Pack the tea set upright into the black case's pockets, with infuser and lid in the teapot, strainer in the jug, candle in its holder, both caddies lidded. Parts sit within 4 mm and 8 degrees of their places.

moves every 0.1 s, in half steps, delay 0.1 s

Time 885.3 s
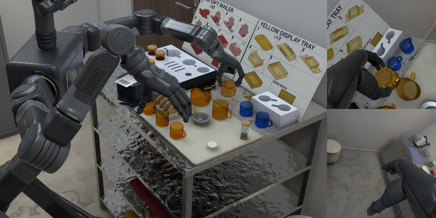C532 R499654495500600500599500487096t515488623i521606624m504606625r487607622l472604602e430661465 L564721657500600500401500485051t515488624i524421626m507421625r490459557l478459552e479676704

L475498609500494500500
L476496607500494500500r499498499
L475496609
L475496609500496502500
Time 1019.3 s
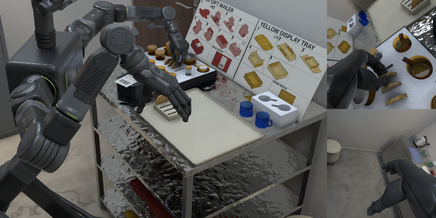C532 R499654495500600499599500487096t515488623i521606624m504606625r487607622l472604602e430661465 L516741737499600501441498581003t515462624i523445626m506444625r489458557l478458552e435679731

L500498498
hold
Lt502494498i499504498m500503499
Lt501498500i500501500m500501500
L500500498t500501500i500499500m500499500
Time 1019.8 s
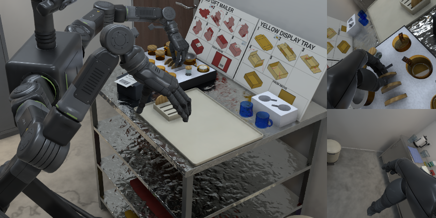C532 R499654495500600500599500487096t515488623i521606624m504606625r487607622l472604602e430661465 L516741737499600501441498581004t515463624i523445626m506444625r489458557l478458552e435679731

Lt500501500i500499500m500498500
Lt500502500i500498500m500498500
Lt500502500i500497500m500497500
L500496498t500503500i500497500
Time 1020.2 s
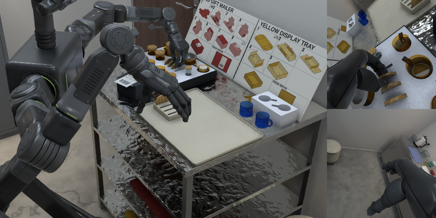C532 R499654495500600500599500487096t515488623i521606624m504606625r487607622l472604602e430661465 L516741737499600501441498581007t514465625i524443626m506442625r489458557l478458552e435679731

L500492498i500497500r500500502l500502502
L500486498r501503504l500501503
L496470492r500502506l500500504
L493458478t501500500r500500504l501500503
